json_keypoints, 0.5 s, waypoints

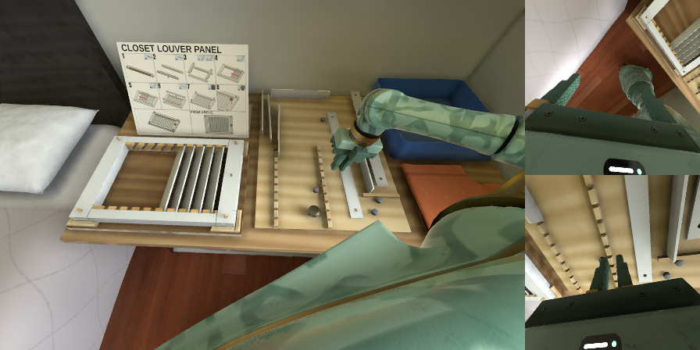R 349 -404 879, 8 15 -99, -49 -86 -17, 15. L 392 413 1248, 0 0 -100, 0 -100 0, 110. Base. Head -28 56. Camera 118 -33 1394, 49 -26 -83, -47 -88 0
{"right": {"points": [339.1, -421.8, 997.0, 357.5, -389.1, 881.7, 340.6, -418.9, 875.8]}, "left": {"points": [391.9, 412.7, 1367.8, 391.6, 347.8, 1247.7, 391.7, 477.8, 1247.9]}, "base": [0.0, 0.0, 0.000], "head": [-0.488, 0.979]}

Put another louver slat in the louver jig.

{"right": {"points": [325.1, -516.7, 983.1, 334.3, -500.7, 863.2, 317.2, -531.0, 862.9]}, "left": {"points": [392.1, 412.6, 1367.7, 391.9, 347.9, 1247.6, 391.9, 477.9, 1247.8]}}
